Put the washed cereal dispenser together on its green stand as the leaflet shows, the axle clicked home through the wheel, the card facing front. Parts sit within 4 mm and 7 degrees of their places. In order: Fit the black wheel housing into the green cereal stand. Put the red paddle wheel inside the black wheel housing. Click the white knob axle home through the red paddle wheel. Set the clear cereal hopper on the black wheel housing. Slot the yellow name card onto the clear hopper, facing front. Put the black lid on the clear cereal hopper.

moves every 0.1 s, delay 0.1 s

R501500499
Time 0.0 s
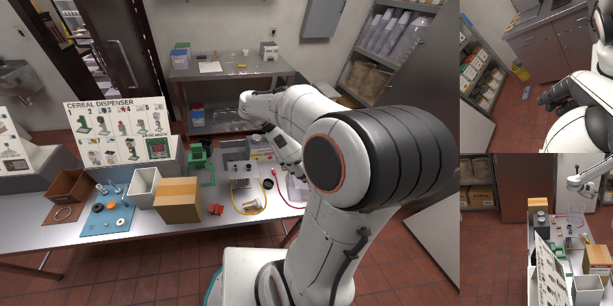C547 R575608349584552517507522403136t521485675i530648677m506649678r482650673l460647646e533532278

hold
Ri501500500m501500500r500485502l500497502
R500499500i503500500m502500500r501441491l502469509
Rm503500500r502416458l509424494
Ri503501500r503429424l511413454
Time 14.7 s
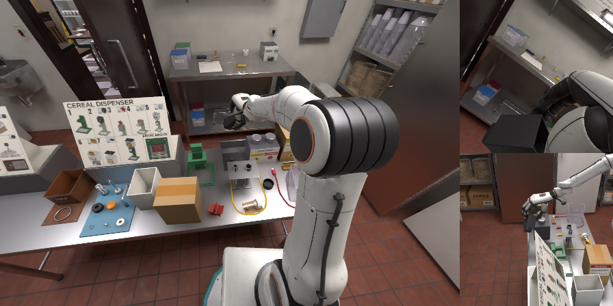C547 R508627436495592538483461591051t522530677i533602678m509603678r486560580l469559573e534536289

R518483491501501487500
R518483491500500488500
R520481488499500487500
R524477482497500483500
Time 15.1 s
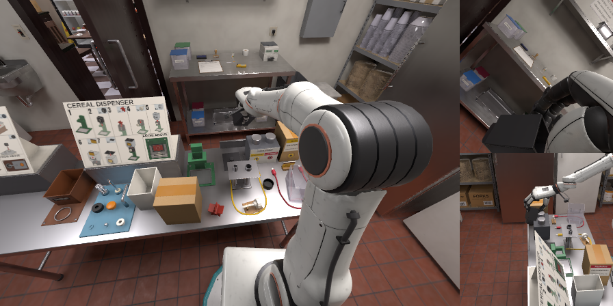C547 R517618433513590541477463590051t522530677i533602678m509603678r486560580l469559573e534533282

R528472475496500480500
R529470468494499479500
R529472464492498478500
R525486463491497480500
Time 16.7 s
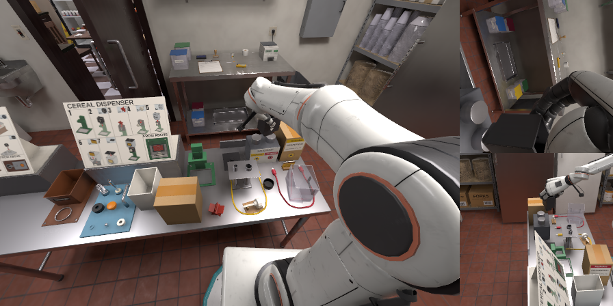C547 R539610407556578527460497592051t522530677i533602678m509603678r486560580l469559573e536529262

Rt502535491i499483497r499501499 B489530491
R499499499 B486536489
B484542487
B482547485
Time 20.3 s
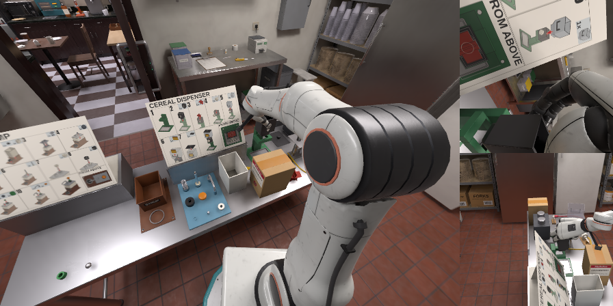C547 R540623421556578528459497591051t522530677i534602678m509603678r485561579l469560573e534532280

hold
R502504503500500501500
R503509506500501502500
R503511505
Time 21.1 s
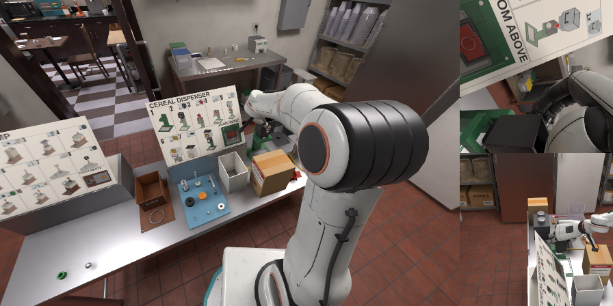C547 R540628424555579528460496592051t522530677i534602678m509603678r485561579l469560572e534534284

R500507499
R500509499
R500511499
R500512499
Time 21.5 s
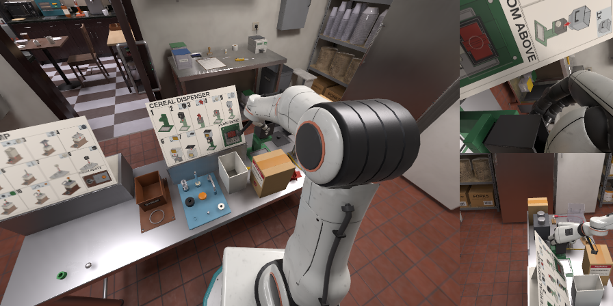C547 R540632425555579528460496592051t522530677i534602678m509603678r485561579l469560572e534534286

R500510499
R501505499500500500500
hold
hold
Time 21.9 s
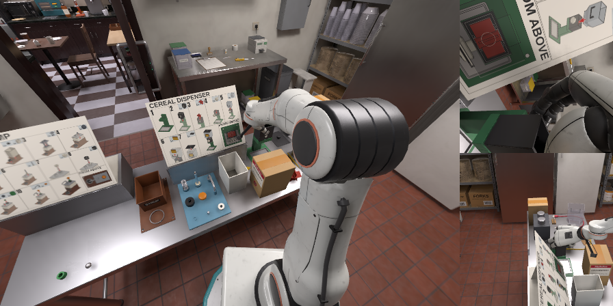C547 R540636425555579528460496592051t522530677i534602678m509603678r485561579l469560572e533535288

Rt501518497i499491499m499491498
R500499498t500499500i500499500m500499500
R500498498i500501500m500501500
Rt500499500i500502500m500502500
R500498499t500499500i500502500m500502500
R499496498t500498500i500503500m500503500
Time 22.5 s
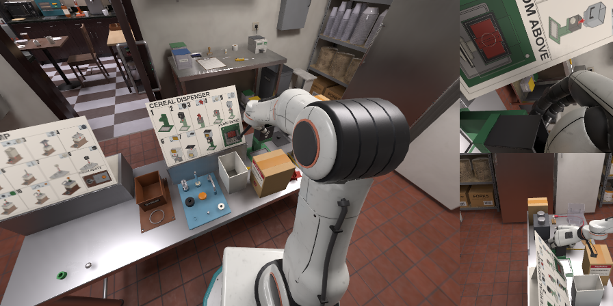C547 R540636425555579528460496592056t522527677i534604679m509605678r485561579l469560572e533535287

R494490496t500493500i500508500m500508500r500500504l501497503
R490483494t500492500i500509500r500498505l500498504
R485477492t500494500r500497510l501497508
R483474491t500498500l501500505
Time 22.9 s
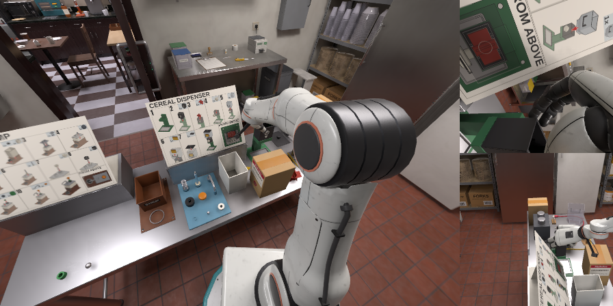C547 R537632423555579528460495592069t522521677i534611679m509612678r485560583l469557575e533534285

R485477491r500500505l501500503
R489482492r500500503l501500502
R495490495r500500503l500500502
Rl500500502
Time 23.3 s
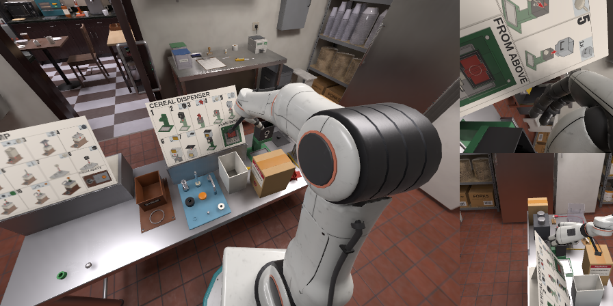C547 R531623420555579528460495591073t522519677i534614679m509613678r485558590l469557581e533532279

Rr500500502l500500502
hold
R500499498t500503500i500497500m500497500l501499502
R499498490t500509500i500491500m500491500
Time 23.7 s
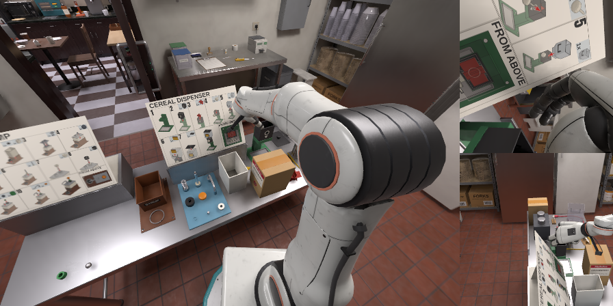C547 R530622420555579528460496592073t521519677i534614679m509613678r486558593l469556583e533532279

R499497479t500512500i500487500m500487500
R498496466t500511500i500487500m500487500
R498497457t500511500i500486500m500487500
R499499453t500510500i500486500m500487500
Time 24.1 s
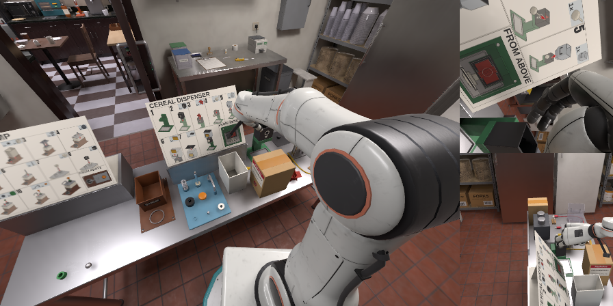C547 R529621409555579528460495591047t522531677i534600679m509599678r486558593l470556585e534530271

R500502455t500511499i499486499m500487499
R501503464t500512499i499492499m500494499
R502503475t500501499i500498499
R501502487t500507498i499495499m500496499r500500499l501500499
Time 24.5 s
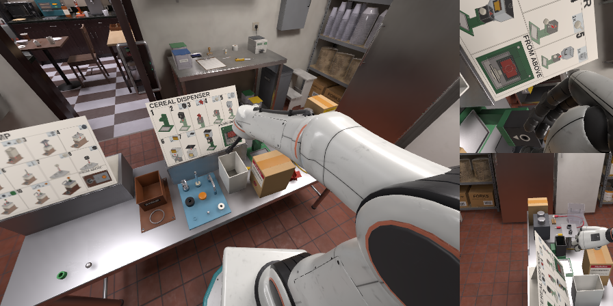C547 R529622392555578529459494591019t522545676i533585678m509586678r486558593l470556585e538529255

Rt499500500i500499500m500498500r500499500l501500500
Rt500502501
Rt500501502r500500501
Rt500503501
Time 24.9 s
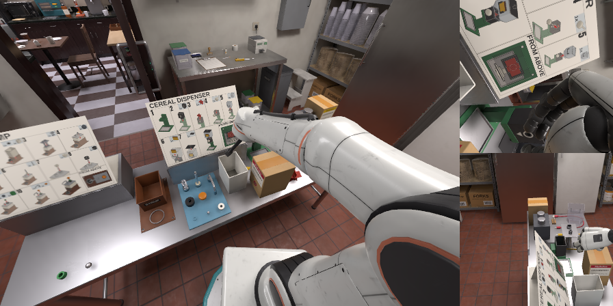C547 R529622390555579528460495592016t521546676i533583678m509584677r486557594l470555584e539529252

Rt501509498i500495499m500495499r500500499l500500499
Rt500502499i500500501m500500501r501500500l500500501
Rr501500500l500500501
Rt499497501i500503501r500500501l500500501
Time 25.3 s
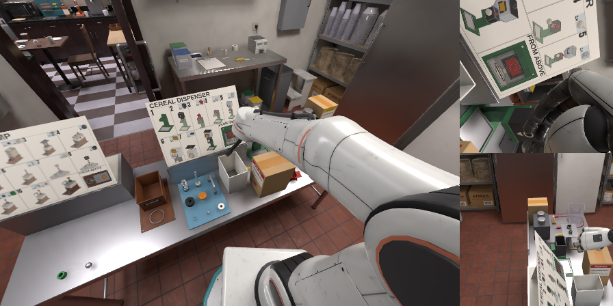C547 R529622390555579528460496592009t522551676i533582678m509582678r486557593l470555585e538529252

Rm500501500
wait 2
B500499500
B500494502
R501500499 B501487505
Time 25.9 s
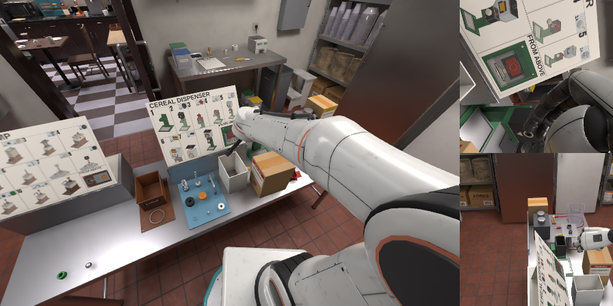C547 R529622390555579528460496592013t521549677i533584678m509584678r486557594l470555585e539529252

B502480508
B502474510
B503467512
B504461515
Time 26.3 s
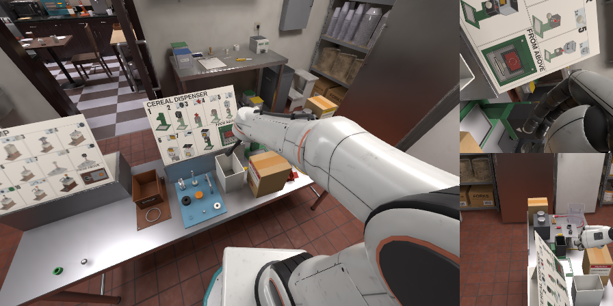C547 R529622390555579528460496592013t521549677i533584678m509584678r486557594l470555585e539529252

B504456517
B505451518
B506445521
B506440523
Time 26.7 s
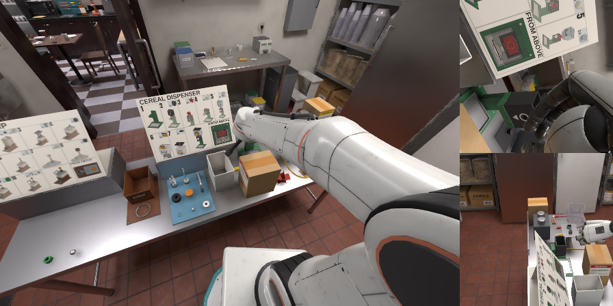C547 R529622390555579528460496592013t521549677i533584678m509584678r486557594l470555585e539529253

B506437524
B507435525
B507433526
B507430527
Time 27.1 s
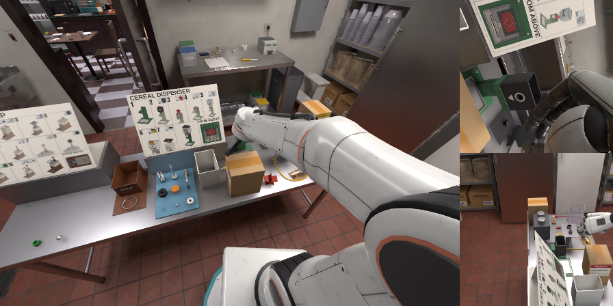C547 R529622390555579528460496592013t521549677i533584678m509584678r486557594l470555585e538529253

B508428527
B508429527
B507429527
B507429527
